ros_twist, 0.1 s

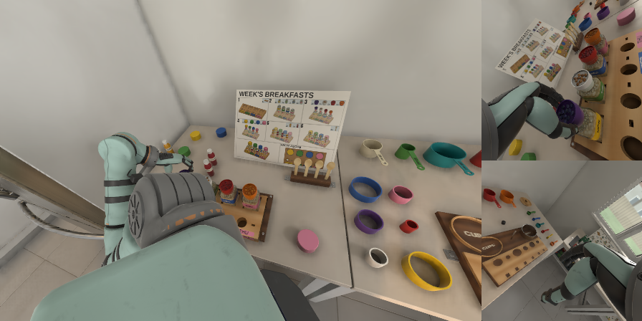R 488 -169 1145, 0 0 -100, 81 -58 0, 63, tips 12 1 105, 18 77 106, 3 77 105. L 40 517 929, 1 -1 -100, -100 -10 -1, 40, tips 13 -12 104, 18 -65 106, 3 -64 106. Base. Head 63 42. Camera 109 75 1343, 23 66 -71, 88 -45 -14

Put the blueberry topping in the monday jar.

right_twist: {linear: {x: 0.000, y: 0.000, z: 0.000}, angular: {x: 0.00, y: 0.00, z: 0.00}}
right_gripper: {position: 0.063}
right_thumb: {thumb_x: 0.000, thumb_y: 0.000, thumb_z: 0.000}
right_index: {index_x: 0.000, index_y: 0.000, index_z: 0.000}
right_middle: {middle_x: 0.000, middle_y: 0.000, middle_z: 0.000}
left_twist: {linear: {x: -0.007, y: 0.003, z: -0.042}, angular: {x: 0.00, y: 0.00, z: 0.00}}
left_gripper: {position: 0.025}
left_thumb: {thumb_x: 0.000, thumb_y: 0.000, thumb_z: 0.000}
left_index: {index_x: 0.000, index_y: 0.000, index_z: 0.000}
left_middle: {middle_x: 0.000, middle_y: 0.000, middle_z: 0.000}
cmd_vel: {linear: {x: 0.000, y: 0.000}, angular: {z: 0.00}}
head: {pan: 0.00, tilt: 0.00}
